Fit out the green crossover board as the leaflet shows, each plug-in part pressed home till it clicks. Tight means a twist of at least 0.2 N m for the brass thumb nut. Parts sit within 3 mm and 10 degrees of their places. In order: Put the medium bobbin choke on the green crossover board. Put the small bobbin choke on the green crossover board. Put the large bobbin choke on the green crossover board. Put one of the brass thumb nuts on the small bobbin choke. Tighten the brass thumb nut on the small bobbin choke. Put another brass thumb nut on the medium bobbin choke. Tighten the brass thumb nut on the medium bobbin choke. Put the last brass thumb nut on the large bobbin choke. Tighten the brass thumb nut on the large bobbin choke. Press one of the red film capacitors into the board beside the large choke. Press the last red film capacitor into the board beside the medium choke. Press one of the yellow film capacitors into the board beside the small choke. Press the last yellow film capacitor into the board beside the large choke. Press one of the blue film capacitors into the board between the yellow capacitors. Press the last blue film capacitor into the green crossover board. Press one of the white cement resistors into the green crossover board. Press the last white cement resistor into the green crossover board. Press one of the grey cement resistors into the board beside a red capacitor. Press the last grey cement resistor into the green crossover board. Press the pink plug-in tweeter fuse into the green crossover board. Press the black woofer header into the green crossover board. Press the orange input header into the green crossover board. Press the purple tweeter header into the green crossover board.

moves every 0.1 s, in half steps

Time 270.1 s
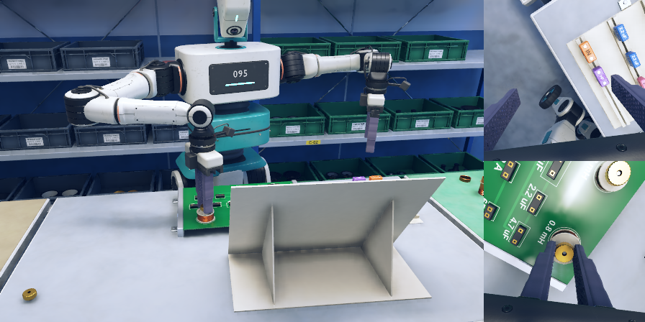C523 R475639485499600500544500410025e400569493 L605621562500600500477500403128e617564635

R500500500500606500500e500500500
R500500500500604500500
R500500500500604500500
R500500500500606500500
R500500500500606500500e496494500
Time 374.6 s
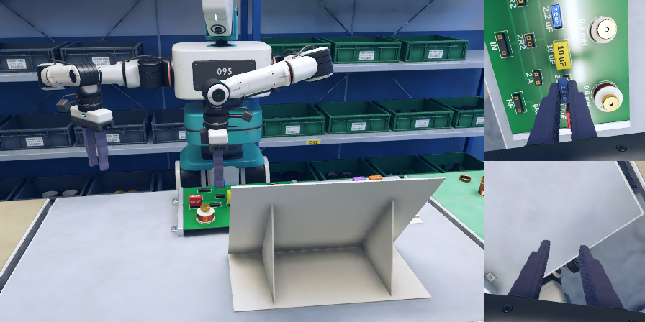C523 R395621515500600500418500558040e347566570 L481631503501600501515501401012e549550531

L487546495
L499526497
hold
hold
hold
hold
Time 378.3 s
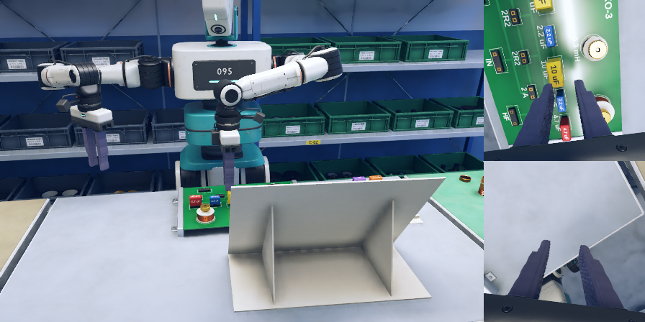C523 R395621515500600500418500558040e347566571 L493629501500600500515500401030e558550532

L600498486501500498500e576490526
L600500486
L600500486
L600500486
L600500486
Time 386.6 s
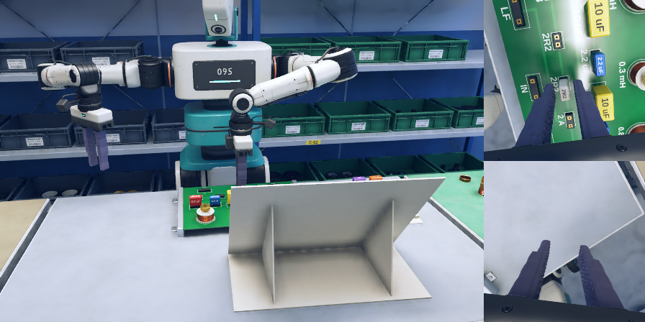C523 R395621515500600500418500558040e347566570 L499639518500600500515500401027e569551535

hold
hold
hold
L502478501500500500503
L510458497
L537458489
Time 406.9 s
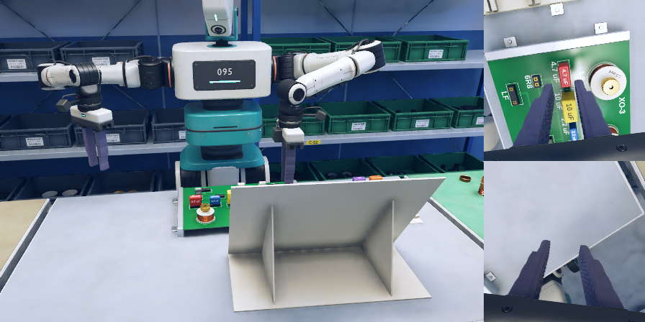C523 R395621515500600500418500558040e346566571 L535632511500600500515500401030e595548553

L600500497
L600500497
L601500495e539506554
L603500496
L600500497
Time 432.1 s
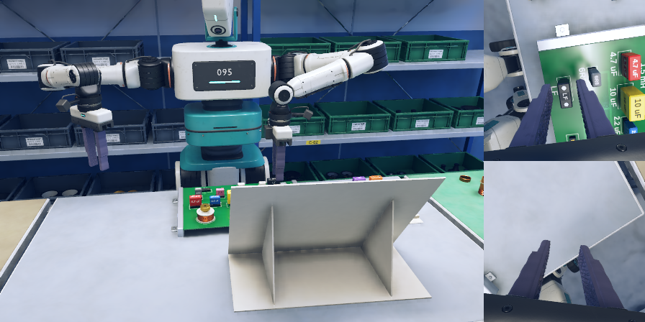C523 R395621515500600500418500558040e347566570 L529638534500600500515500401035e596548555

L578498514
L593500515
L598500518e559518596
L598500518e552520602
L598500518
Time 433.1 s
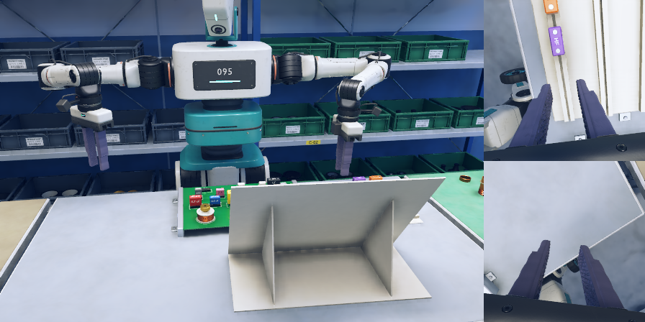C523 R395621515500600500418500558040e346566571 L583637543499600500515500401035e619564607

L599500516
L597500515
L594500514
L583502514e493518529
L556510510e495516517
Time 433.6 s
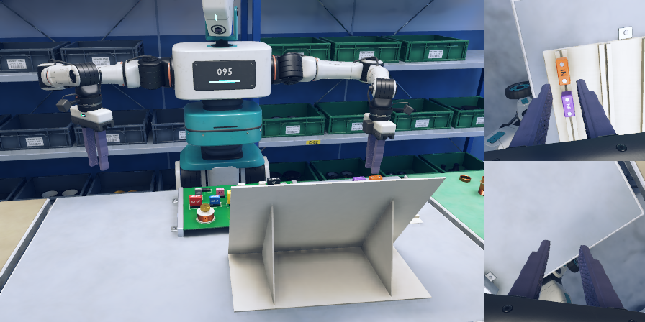C523 R395621515500600500418500558040e347566571 L607638547499600500515500401035e617571622

L529518503
L511514500
L504506500
hold
hold
L500514500
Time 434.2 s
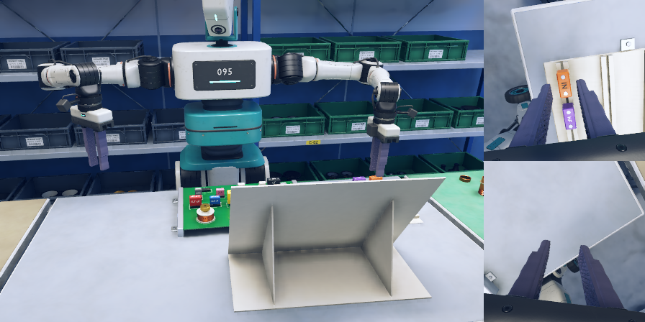C523 R395621515500600500418500558040e347566570 L610641548500600500515500401035e617572622

L500528500
L503530499
L503526499
L502516501
hold
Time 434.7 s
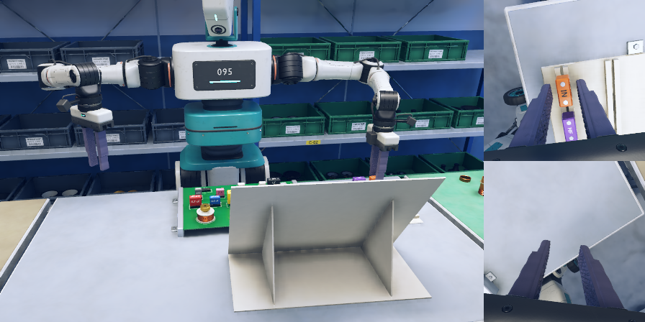C523 R395621515500600500418500558040e347566570 L610647548500600500515500401035e617571622

hold
L498500499500500500465
hold
hold
hold
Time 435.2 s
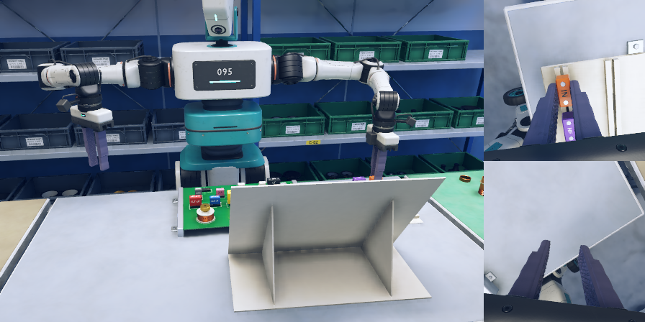C523 R395621515500600500418500558040e347566570 L610647548500600500515500401017e617571622

hold
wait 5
L500478500
L494454500
L474438496
L448436490
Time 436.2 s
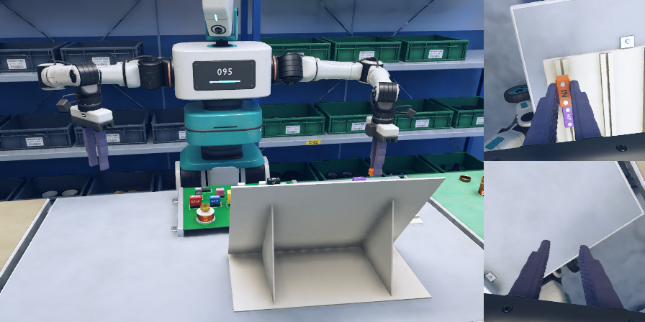C523 R395621515500600500418500558040e347566570 L607639547500600500515500401017e617571622

L422456486
L403482485
L394496484
L395500482
L393500481e500460425
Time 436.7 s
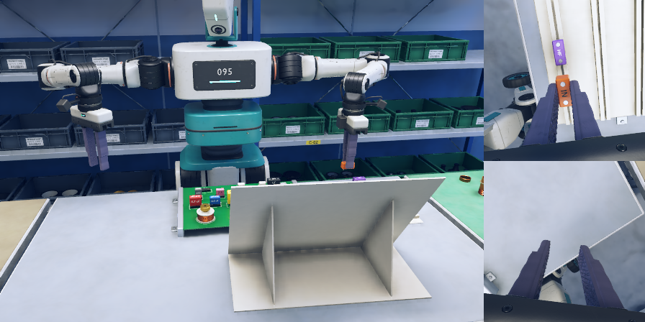C523 R395621515500600500418500558040e347566570 L582632543501600500515500401017e619564607

L393500483e495452416
L394500484e484454405
L393502483e474460397
L393500481e464462395
L393500481e451462395
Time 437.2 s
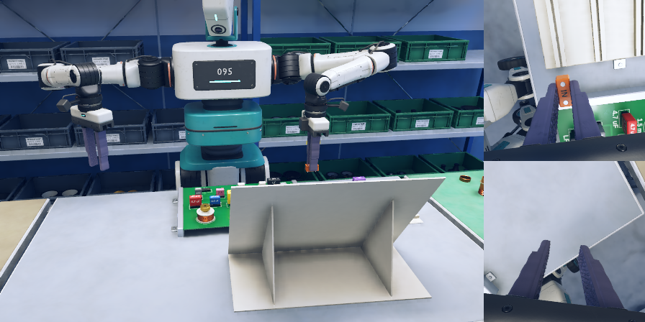C523 R395621515500600500418500558040e347566570 L552633538501600500515500401017e613551579

L393500481e442464397
L392500481
L392500479
L392500479
L392500481e412488424
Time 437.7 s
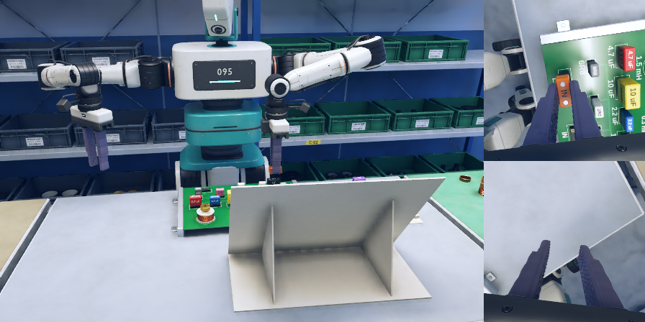C523 R395621515500600500418500558040e347566570 L525633534501600501515500401017e592545551

L393500481e408488433
L400502482e410494445
L412510484
L442522490
L473530493
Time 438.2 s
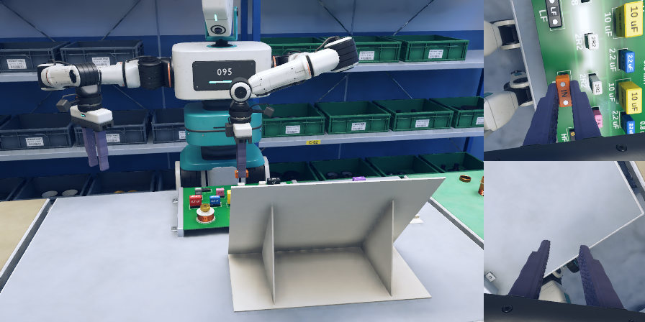C523 R395621515500600500418500558040e347566570 L499634530501600501515500401017e569544537

L491520496
L499506497
hold
hold
L502510501
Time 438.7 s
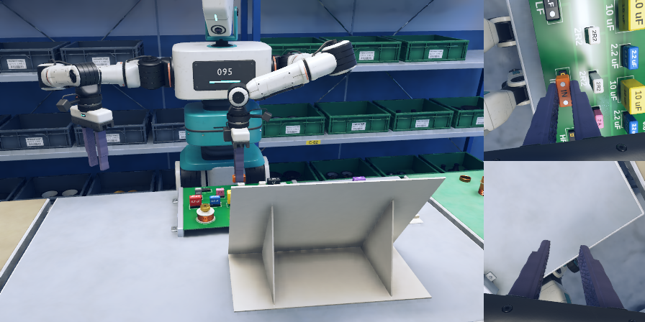C523 R395621515500600500418500558040e347566570 L497638529500600500515500401017e568546536

L504518501
L502518501
L501512498
L501512498
L502512501
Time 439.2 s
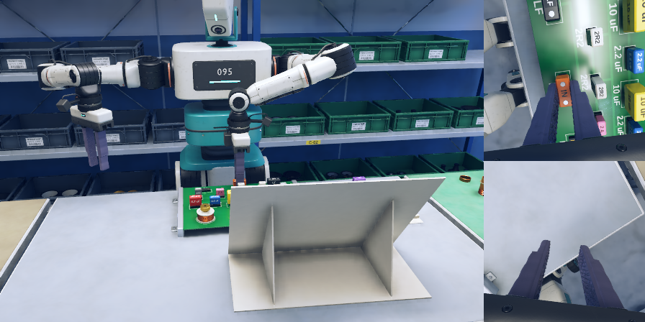C523 R395621515500600500418500558040e347566570 L497642530500600500515500401017e567548535

L502518501
L502524501
L502524501
L504524500
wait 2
L503510499
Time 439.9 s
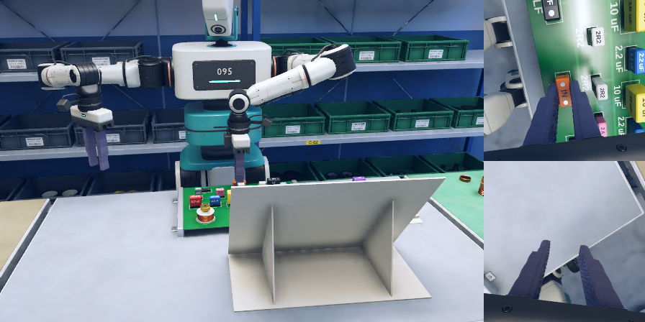C523 R395621515500600500418500558040e347566571 L497643530500600500515500401017e567549535

L502498501
L500496500
hold
hold
hold
L500498500500500500515
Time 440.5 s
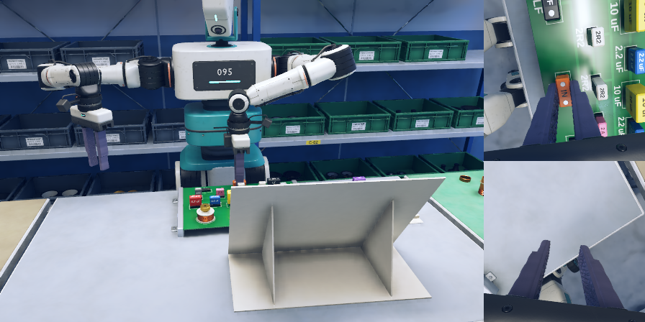C523 R395621515500600500418500558040e347566570 L497643530500600500515500401017e567549535

L501500498
hold
hold
hold
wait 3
L503482503500500500503
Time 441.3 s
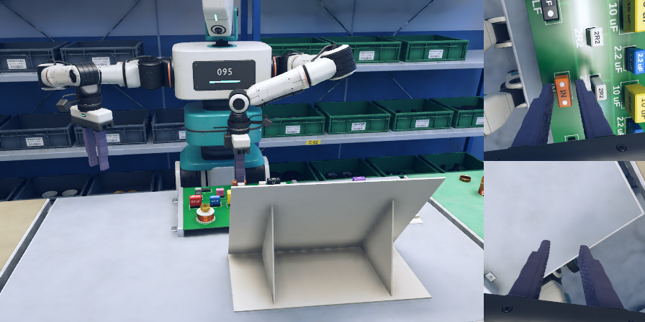C523 R395621515500600500418500558040e347566570 L497642529500600500515500401032e567549535

L509464504
L535468505
L561482509
L581492513e575490543
L595498516e586494556
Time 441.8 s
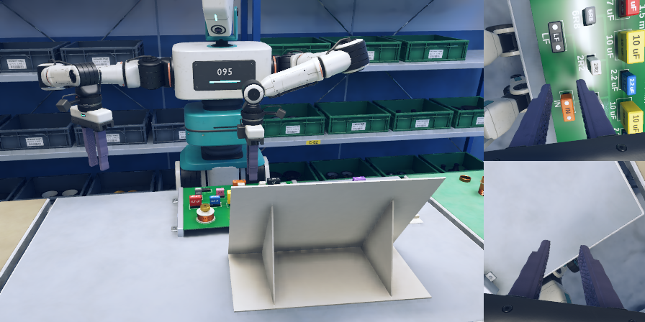C523 R395621515500600500418500558040e347566571 L510636531500600500515500401035e580545543

L600500518e590506566
L601500516e584508574
L599500516
L598500518
L600500518
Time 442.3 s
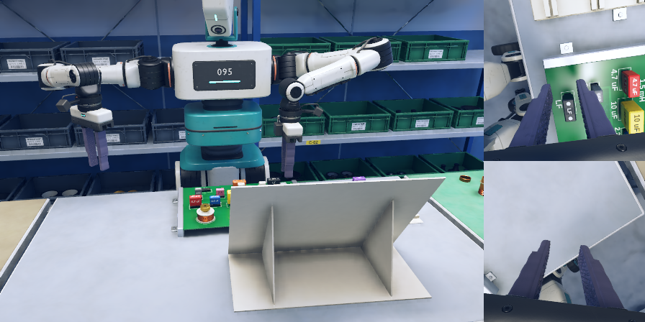C523 R395621515500600500418500558040e346566571 L535636536499600500515500401035e604548565

L601500516
L601500516
L601500516e538530604
L602502515e527532599
L602500515e519540594
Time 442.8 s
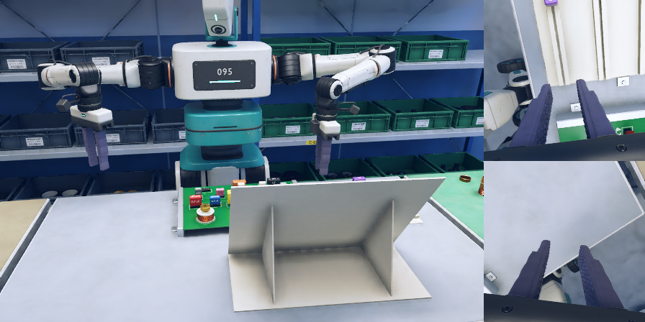C523 R395621515500600500418500558040e346566571 L566636541499600499515500401035e618558595

L601500516
L601502516
L595504514
L584506512
L557516508
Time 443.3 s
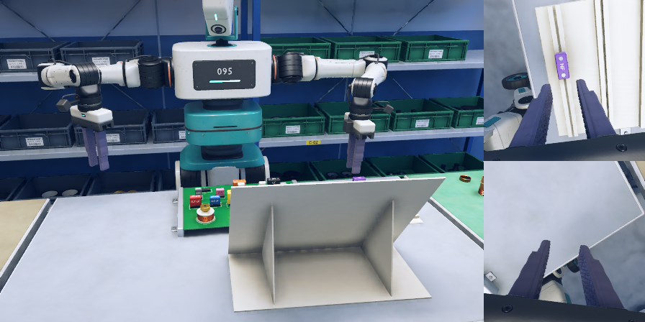C523 R395621515500600500418500558040e346565571 L591637545499600500515500401035e618568616

L529526503
L511520500
hold
hold
hold
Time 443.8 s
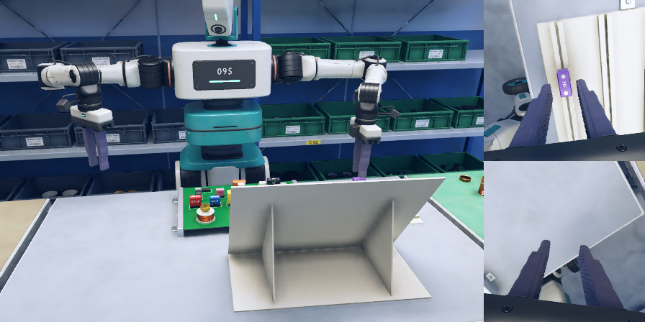C523 R395621515500600500418500558040e346565571 L595641546500600500515500401035e618568617

L501514498
L503528499
L503530499
L502526501
L502516501
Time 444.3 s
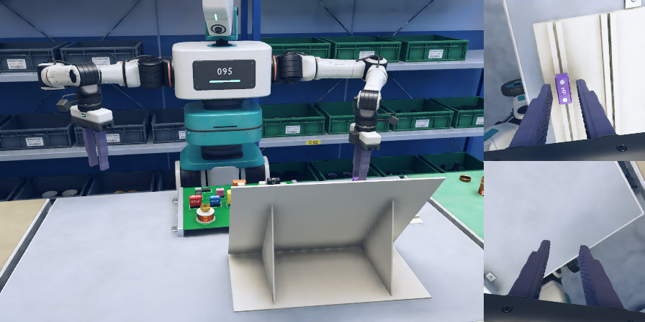C523 R395621515500600500418500558040e347565571 L596647545500600500515500401035e618568616

hold
hold
L500498500500500500465
hold
L500500500
hold
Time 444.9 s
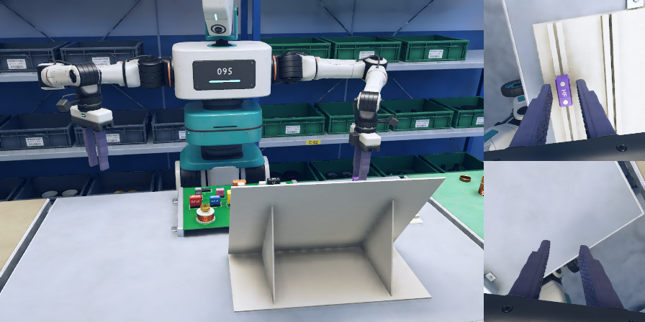C523 R395621515500600500418500558040e347565571 L596647545500600500515500401031e618568616

hold
hold
hold
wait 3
L498478499
L494454500
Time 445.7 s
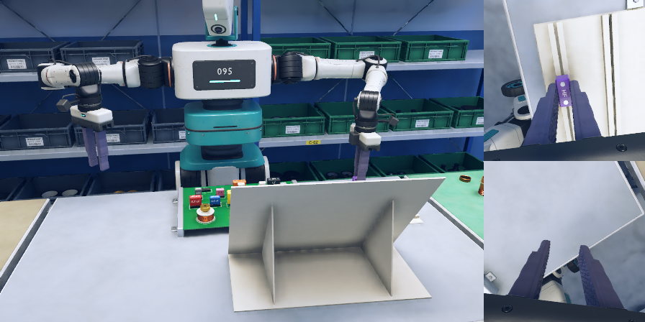C523 R395621515500600500418500558040e346565571 L596647546500600500515500401017e618568616

L474438496
L447436492
L422456486
L401482484
L394496484
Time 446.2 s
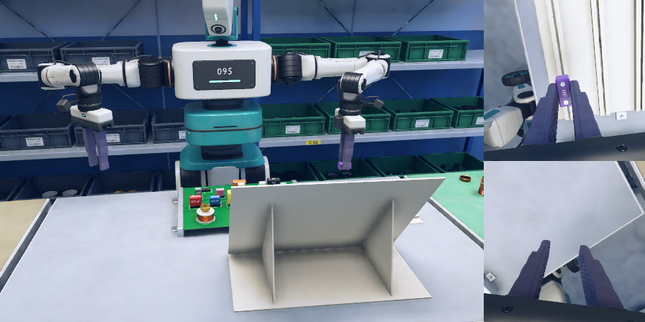C523 R395621515500600500418500558040e347565571 L579632543501600500515500401017e619563606

L393500483e489460408
L393502483e481452402
L395500482e470456398
L393500481e459462393
L392500481e450468394
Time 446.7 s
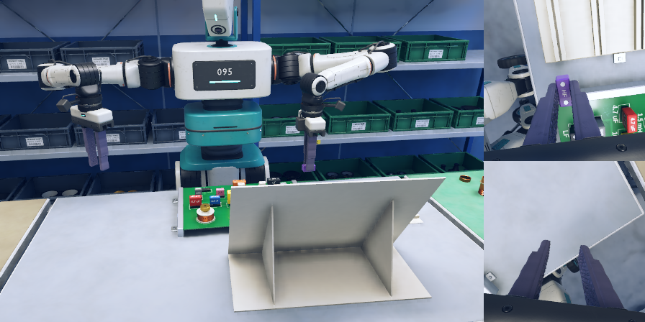C523 R395621515500600500418500558040e347566570 L549632538501600500515500401017e611551576

L391500482e436472395
L393500483e427478402
L393502481e420482410
L392500481
L392500479
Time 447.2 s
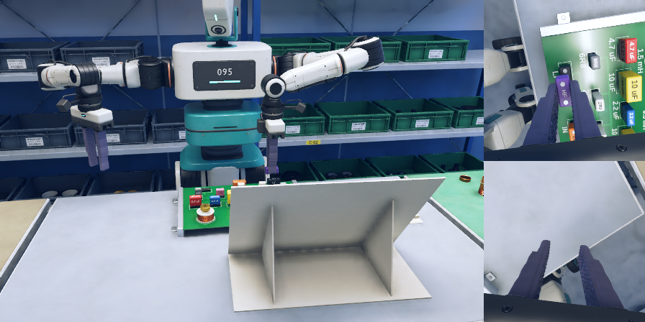C523 R395621515500600500418500558040e347566570 L519632534501600500515500401017e589545549

L393500481
L393500481
L393500481e402498455
L393500481e398496464
L393500481e402504472
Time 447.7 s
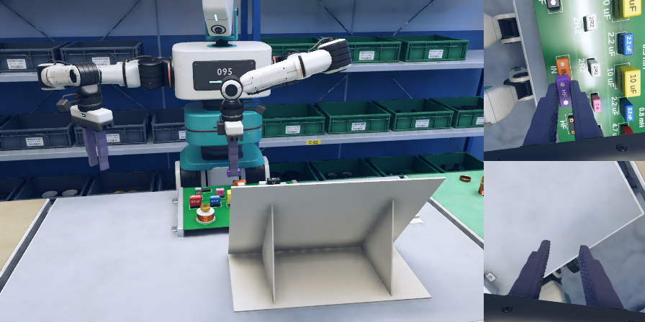C523 R395621515500600500418500558040e347566570 L493632529501600501515501401017e561544534

L402504482
L413508485
L442520488
L473530493
L491522496
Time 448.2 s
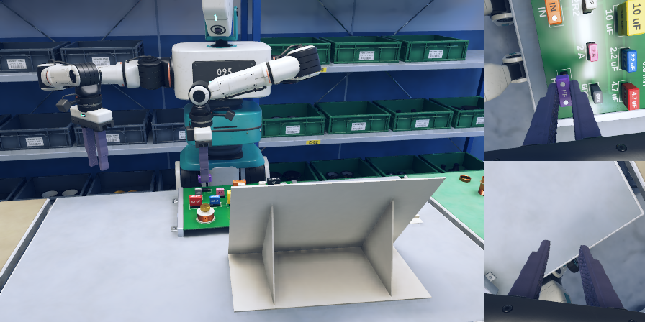C523 R395621515500600500418500558040e347566570 L471636526501600501515501401017e542549531

hold
hold
hold
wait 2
L501500498
hold
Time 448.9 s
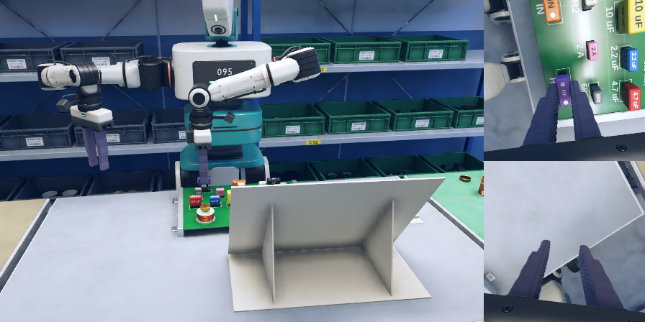C523 R395621515500600500418500558040e347566570 L470638526500600500515500401017e542550530

L503500499
hold
L500500500
hold
L499510502
L499518502
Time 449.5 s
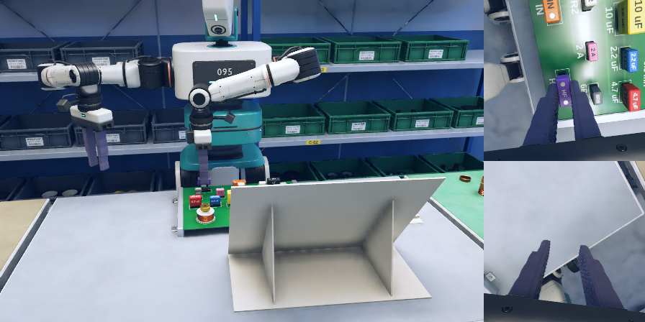C523 R395621515500600500418500558040e347566570 L470638526500600500515500401017e542550530

L500518500
L500512500
L500512500
L502514501
L503518499
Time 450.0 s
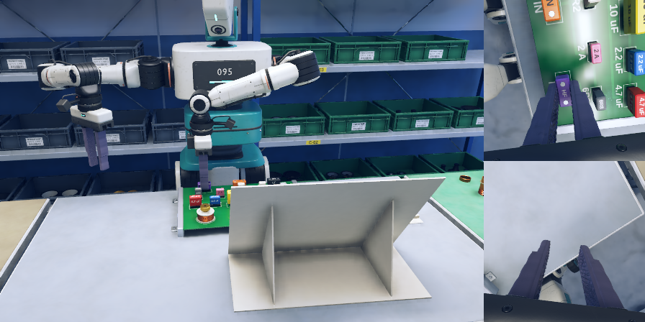C523 R395621515500600500418500558040e347566570 L470642526500600500515500401017e542552530

L504524500
L504524500
L504524500
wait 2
L503510499
L502498501
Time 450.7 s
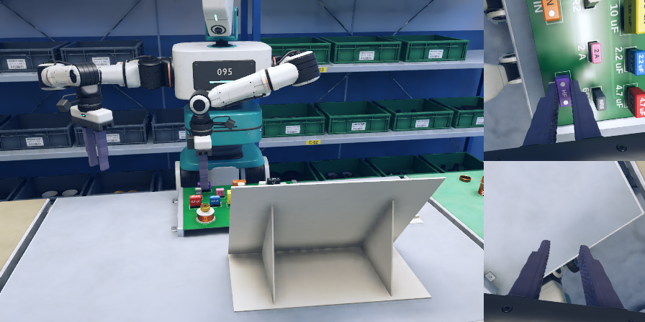C523 R395621515500600500418500558040e347566571 L470642526500600500515500401017e542552530

L502496501
hold
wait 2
L502498501500500500515
L502500501
hold
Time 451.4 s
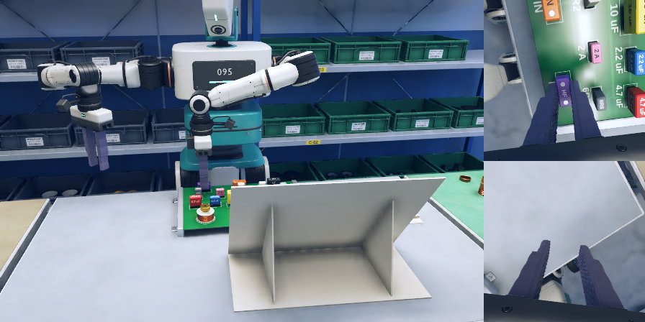C523 R395621515500600500418500558040e347566570 L470642526500600500515500401017e542552530

hold
hold
hold
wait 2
L501478498
L501454498
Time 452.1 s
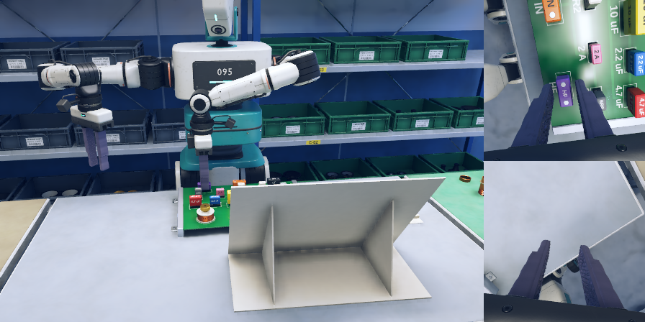C523 R395621515500600500418500558040e347566570 L470640526500600500515500401032e542551530

L506432500
L516416504
L533410504
L549416507501502498540
L567430510501500498540
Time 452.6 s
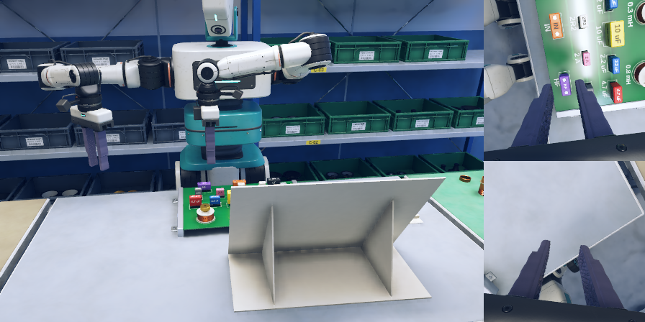C523 R395621515500600500418500558040e347566571 L477618526500600500514500401032e551540534

L581444513500500500540
L585456512500500500540e584478533
L584466512503500499530e577484535
L565476509
L543486506
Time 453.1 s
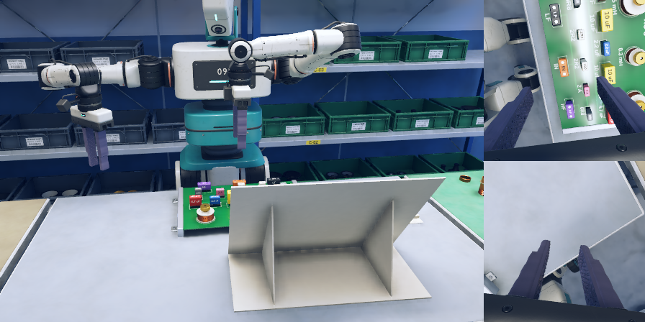C523 R395621515500600500418500558040e347566571 L499606529499600500514500401090e573535543

L520494504
L506498500
hold
hold
hold
